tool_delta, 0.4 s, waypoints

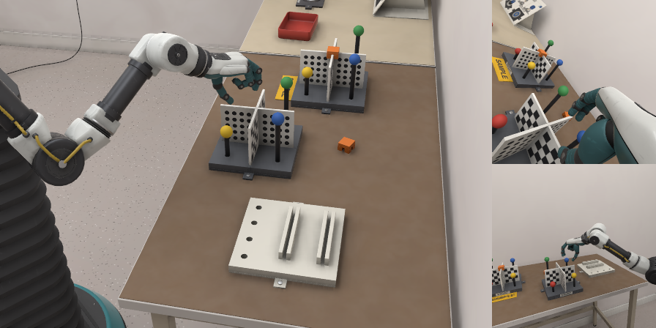R -29 706 1209, 31 94 16, 83 -35 44, 48, tips 15 15 124, 24 79 126, 7 78 125, -10 40 66, -22 40 59. Base. Camera 901, -2 60 80, 100 3 0

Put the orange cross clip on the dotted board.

R494497502500500500501t500500500i500501499m500500500r500500500l501499501 B500500500
